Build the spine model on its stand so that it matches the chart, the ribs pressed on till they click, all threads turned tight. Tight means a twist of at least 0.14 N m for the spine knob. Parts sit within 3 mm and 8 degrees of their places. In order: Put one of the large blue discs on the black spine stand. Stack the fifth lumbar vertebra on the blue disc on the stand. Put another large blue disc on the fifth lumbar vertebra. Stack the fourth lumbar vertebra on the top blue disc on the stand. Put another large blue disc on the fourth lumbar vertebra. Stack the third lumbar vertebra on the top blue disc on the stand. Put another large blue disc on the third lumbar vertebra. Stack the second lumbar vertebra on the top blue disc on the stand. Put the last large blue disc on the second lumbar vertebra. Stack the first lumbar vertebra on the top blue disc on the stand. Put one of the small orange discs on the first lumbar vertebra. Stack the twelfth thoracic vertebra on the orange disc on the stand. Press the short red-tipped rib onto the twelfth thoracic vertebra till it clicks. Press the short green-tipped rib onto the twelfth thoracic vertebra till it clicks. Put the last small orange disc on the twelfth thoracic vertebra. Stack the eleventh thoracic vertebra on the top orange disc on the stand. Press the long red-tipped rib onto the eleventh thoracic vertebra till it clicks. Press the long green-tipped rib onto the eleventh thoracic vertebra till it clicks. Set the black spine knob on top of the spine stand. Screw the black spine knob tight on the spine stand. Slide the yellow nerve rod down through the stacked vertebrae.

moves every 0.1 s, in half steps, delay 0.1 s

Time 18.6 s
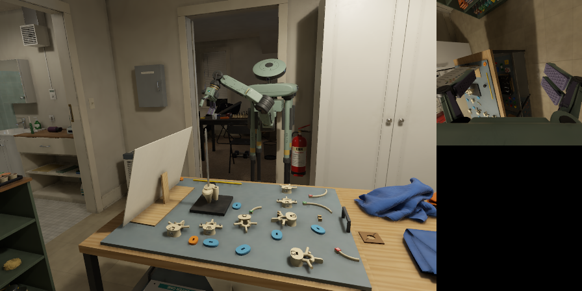C513 R480543660461585464541550576120e574536647

hold
B505500500
B517500500
B533500500
B547500500
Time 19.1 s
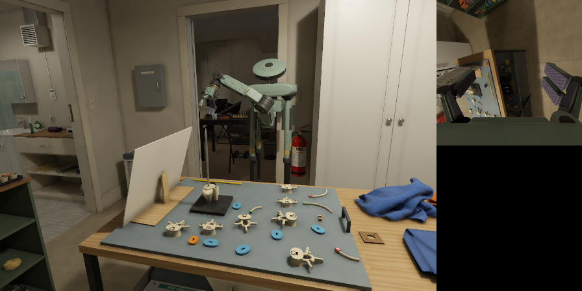C513 R478543654461585464541551576120e572536641

B554500500
B553501500
B543501500
B528500500
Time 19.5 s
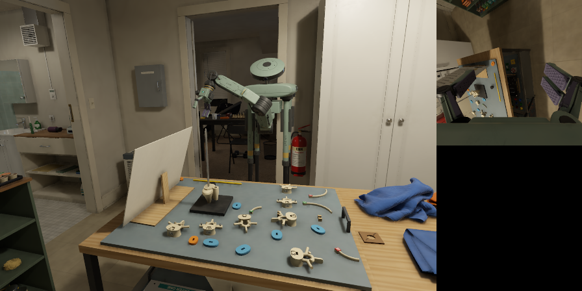C513 R471544633461585465541550576120e565536621

hold
hold
hold
hold
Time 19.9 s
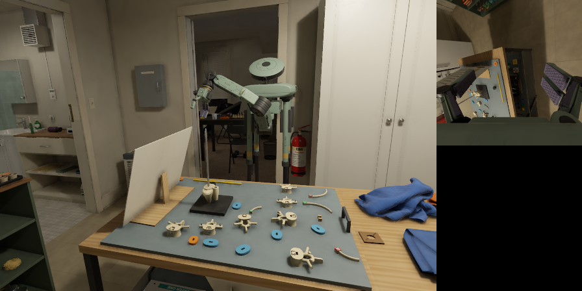C513 R470543632461585464541551576120e564536619

hold
hold
hold
hold
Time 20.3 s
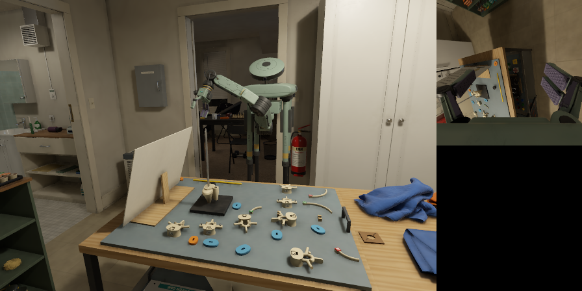C513 R470543632461585464541551576120e564536619

hold
hold
hold
B495500500
B483500500
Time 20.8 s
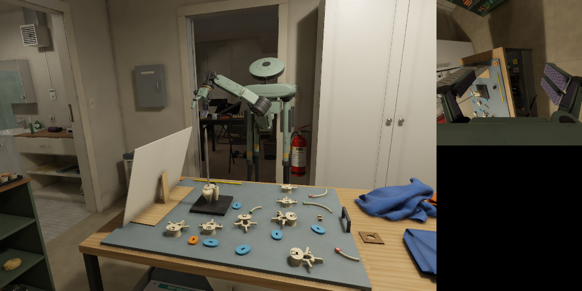C513 R470543632461585464541550576120e564536619

B467500500
B454499500
B447499500
B449499500
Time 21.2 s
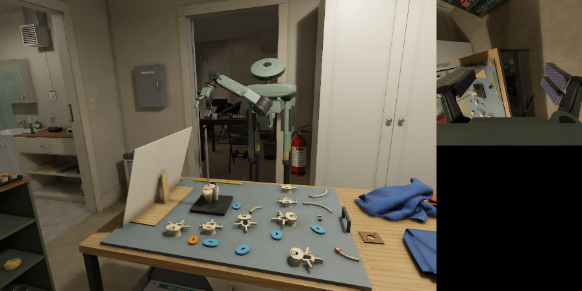C513 R475543645461585465541550576120e568536630

B458500500
B472500500
hold
hold
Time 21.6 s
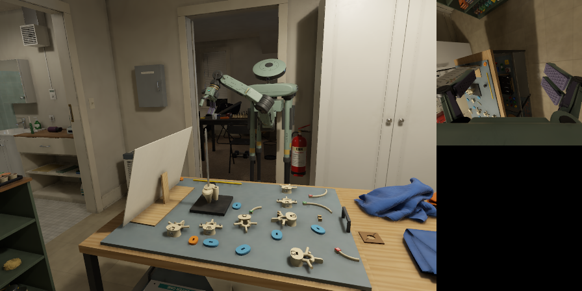C513 R480543661461585464541551576120e574536647

hold
hold
hold
hold
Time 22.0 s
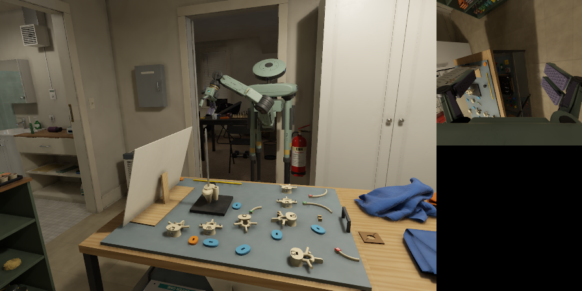C513 R480543659461585464541551576120e574536646

hold
hold
hold
hold
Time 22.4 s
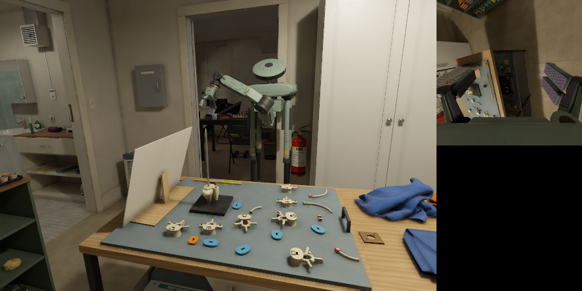C513 R480543659461585464541551576120e574536646

hold
B505500500
B517500500
B532500500
B546500500
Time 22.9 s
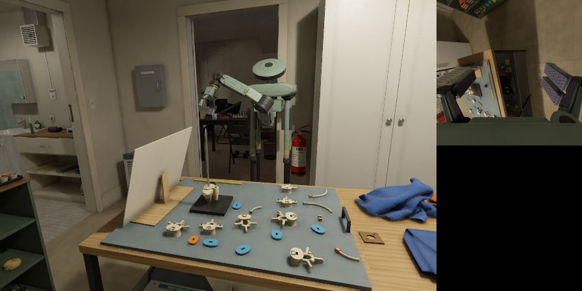C513 R479543656461585464541551576120e573536644

B554500501
B552501501
B543501500
B528500500
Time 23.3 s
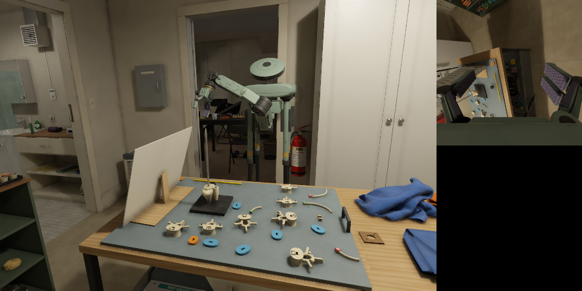C513 R471543633461585464541550576120e565536621

hold
hold
hold
hold
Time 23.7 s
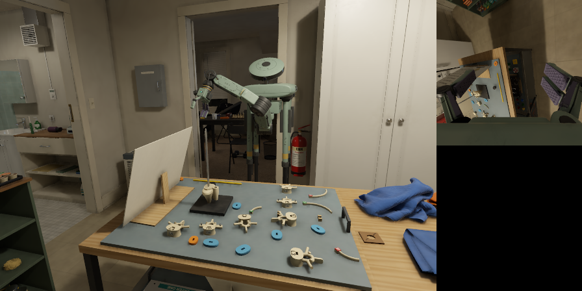C513 R470543632461585464541551576120e564536619

hold
hold
hold
hold
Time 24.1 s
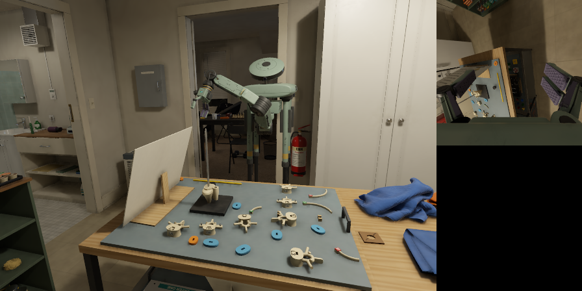C513 R470543632461585464541551576120e564536619

hold
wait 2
B495500500
B484500500
B467500500
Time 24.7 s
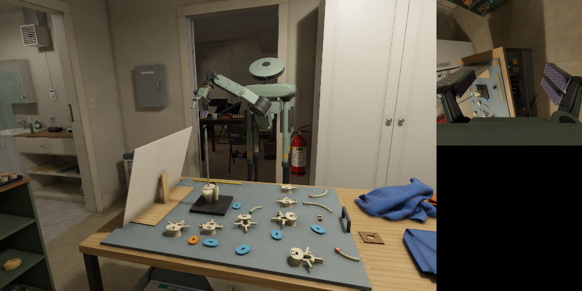C513 R470544632461585465541550576120e565536621

B454501500
B446501500
B448501499
B457500499
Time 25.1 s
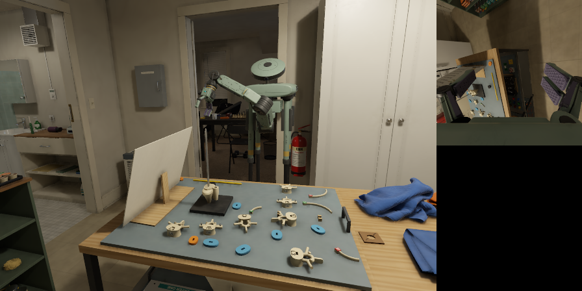C513 R477543650461585464541551576120e572536640

B472500500
B488500500
hold
hold
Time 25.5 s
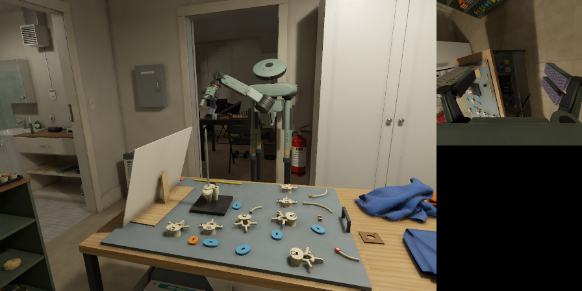C513 R481543661461585464541551576120e575536647

hold
hold
hold
hold
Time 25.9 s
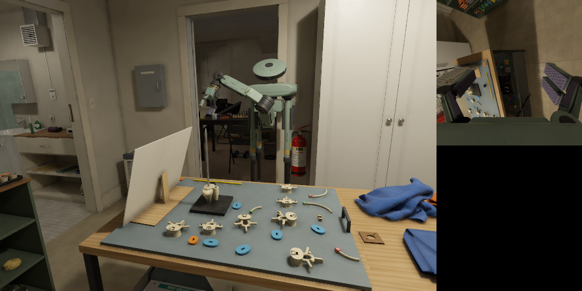C513 R480543660461585464541550576120e574536647

hold
hold
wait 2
B505500500
B517500500
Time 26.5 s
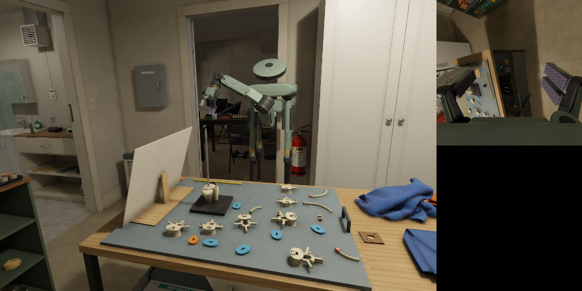C513 R480543659461585464541551576120e574536646

B533500500
B547500500
B554499500
B553499500
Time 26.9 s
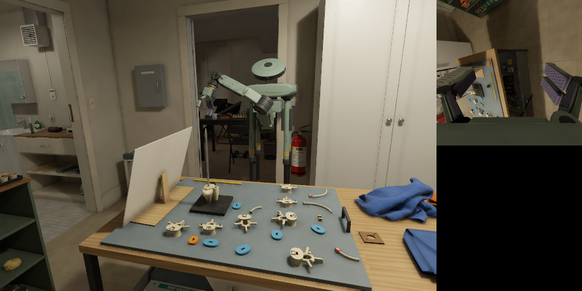C513 R474543643461585464541551576120e568536630

B543500500
B528500500
hold
hold
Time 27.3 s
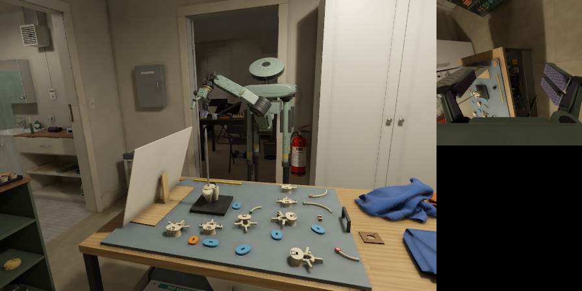C513 R469544630461585465541550576120e563536618

hold
hold
hold
hold
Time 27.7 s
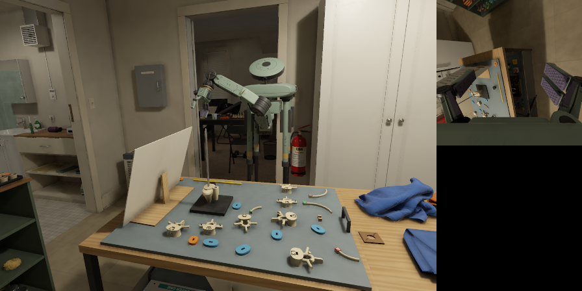C513 R470543632461585464541550576120e564536619

hold
hold
hold
hold
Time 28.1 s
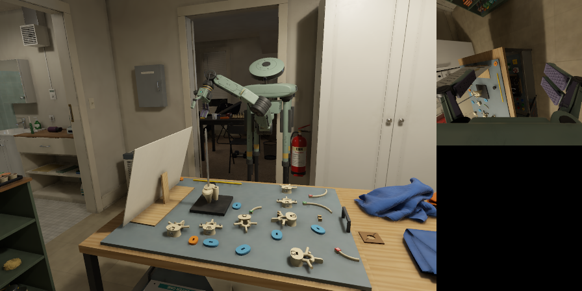C513 R470543632461585464541550576120e564536619

hold
B495500500
B484500500
B467499500
B453499500
B447498500
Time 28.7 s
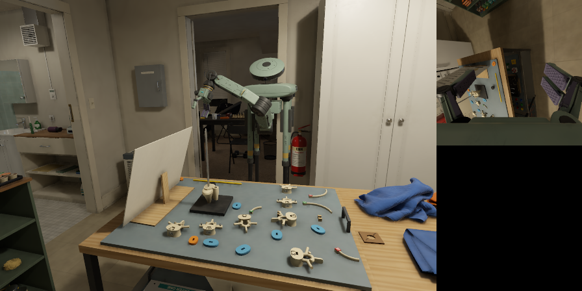C513 R472544640461585465541550576120e568536630

B449498500
B458499500
B472500500
hold
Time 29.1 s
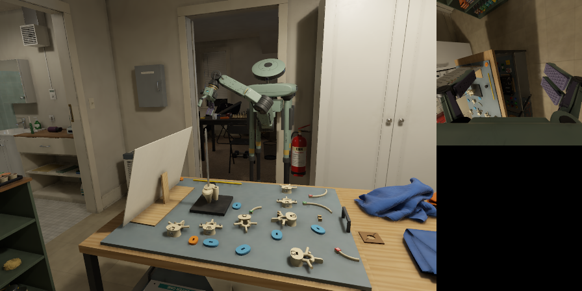C513 R479543659461585464541551576120e573536647

hold
hold
hold
hold
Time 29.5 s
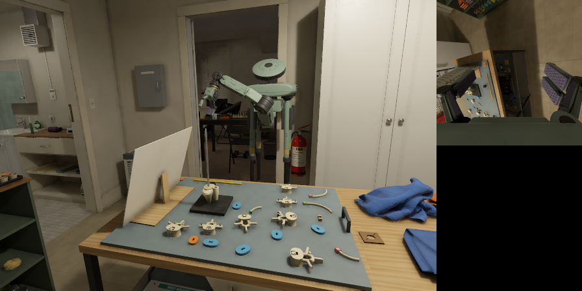C513 R479543659461585464541550576120e573536647

hold
hold
hold
hold
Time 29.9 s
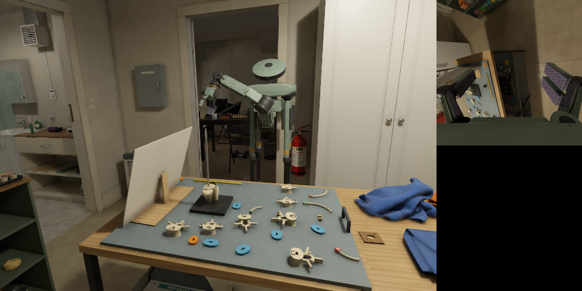C513 R479543660461585464541550576120e573536647

hold
hold
B505500500
B516500500
B533499500
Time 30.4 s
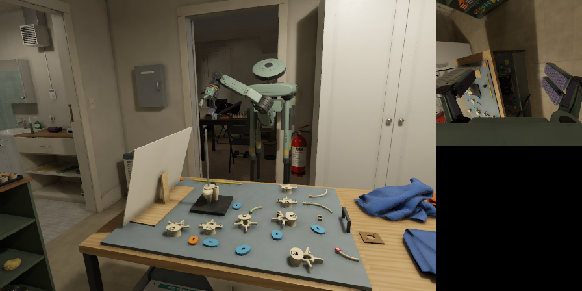C513 R479543659461585464541551576120e573536645

B546499500
B553499501
B553499501
B544499500
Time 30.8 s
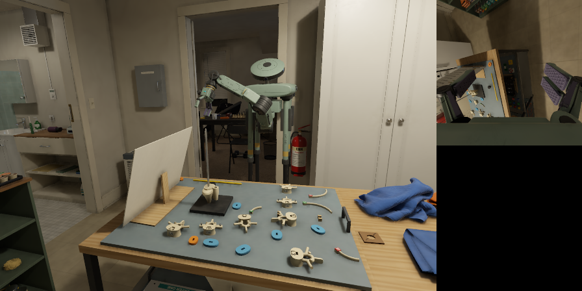C513 R472543641461585464541550576120e565536626

B530499500
hold
hold
hold
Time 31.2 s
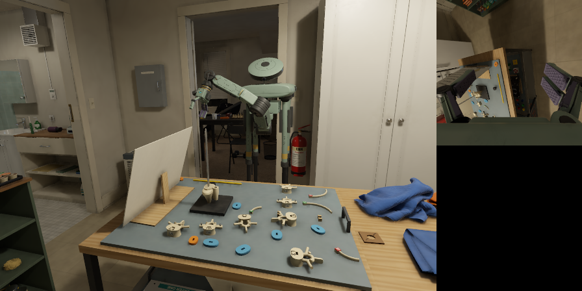C513 R468544631461585465541550576120e562536619

hold
hold
hold
hold
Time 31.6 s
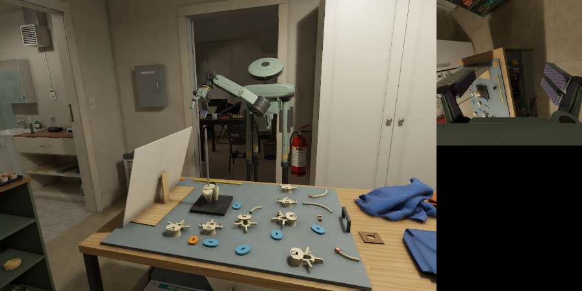C513 R468543632461585464541550576120e563536619

hold
hold
hold
hold
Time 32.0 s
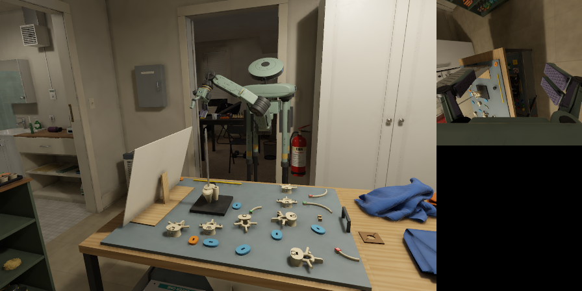C513 R468543632461585464541550576120e563536619

hold
B495500500
B483500500
B467500500
B454500500
B447500499
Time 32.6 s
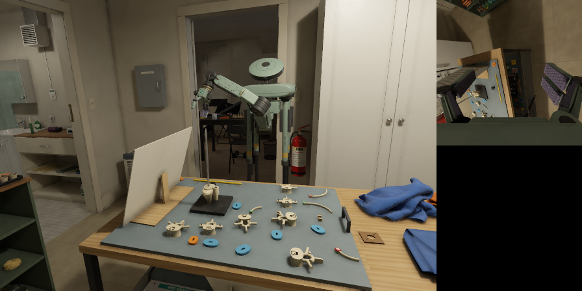C513 R471543640461585465541550576120e566536630

B447500499
B457500500
B473500500
B490500500
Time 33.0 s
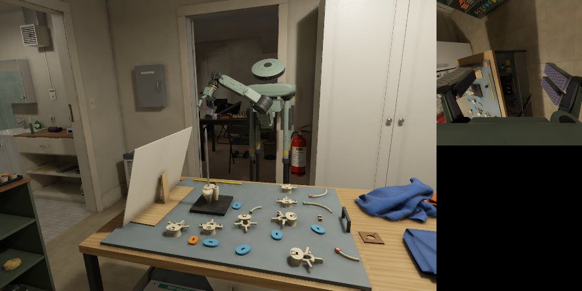C513 R479543660461585464541551576120e573536647

hold
hold
hold
hold
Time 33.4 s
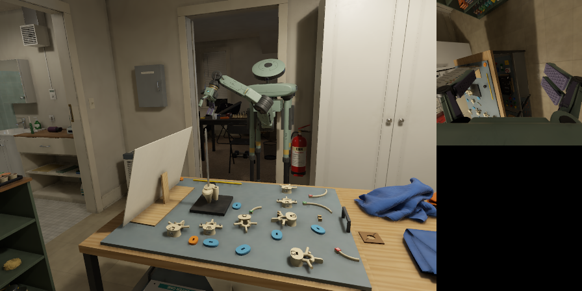C513 R479543659461585464541550576120e573536647

hold
hold
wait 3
B501500500
B510500500
